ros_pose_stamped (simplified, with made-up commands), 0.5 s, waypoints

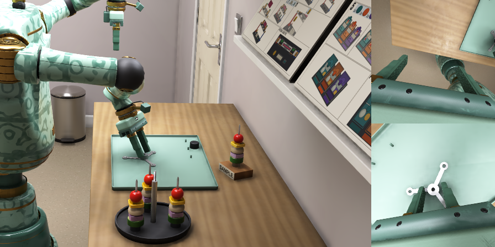R 435 -19 31, 40 -22 -89, -48 -88 0, 37. L 348 342 302, 0 0 -100, 0 -100 0, 110. Base. Camera 312 -1795 771, 13 93 -34, 99 -12 5
right_pose: {position: {x: 0.4345, y: -0.0192, z: 0.0310}, orientation: {x: 0.941, y: -0.242, z: 0.228, w: 0.056}}
right_gripper: {position: 0.0372}
left_pose: {position: {x: 0.3479, y: 0.3421, z: 0.3022}, orientation: {x: 1.000, y: 0.001, z: -0.001, w: 0.000}}
left_gripper: {position: 0.1100}
base: {forward: 0.0000, left: 0.0000, turn_left: 0.000}

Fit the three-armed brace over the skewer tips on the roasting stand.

right_pose: {position: {x: 0.4344, y: -0.0185, z: 0.0269}, orientation: {x: 0.942, y: -0.242, z: 0.228, w: 0.056}}
right_gripper: {position: 0.0002}
left_pose: {position: {x: 0.3478, y: 0.3420, z: 0.3023}, orientation: {x: 1.000, y: 0.001, z: 0.000, w: 0.000}}
